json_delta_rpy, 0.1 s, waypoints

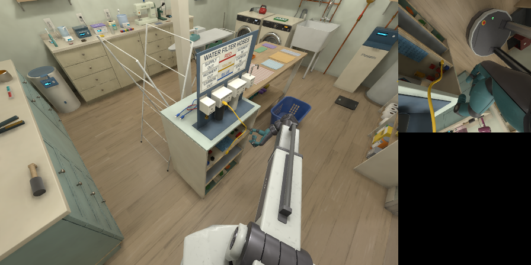R 631 -127 961, 40 88 -27, -57 1 -82, 15, tips 17 24 104, 17 72 105, 6 36 87, -8 32 78, -18 32 70. Base. Head 0 49. Camera 32 170 1682, 66 0 -75, 0 -100 0

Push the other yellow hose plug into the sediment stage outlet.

{"arm": {"position": {"x": 0.0, "y": -0.7, "z": -2.8}, "rotation": {"roll": 0.5, "pitch": 0.9, "yaw": -0.6}, "grip": 0.17, "thumb": {"thumb_x": -0.1, "thumb_y": -0.2, "thumb_z": 0.0}, "index": {"index_x": -0.1, "index_y": -0.1, "index_z": -0.1}, "middle": {"middle_x": -0.3, "middle_y": -0.1, "middle_z": 0.3}, "ring": {"ring_x": 0.0, "ring_y": -0.1, "ring_z": -0.5}, "little": {"little_x": 0.4, "little_y": 0.3, "little_z": -0.2}}, "base": {"forward": -0.2, "left": -0.4, "turn_left": 0.0}, "head": {"pan": 0.2, "tilt": -1.0}}
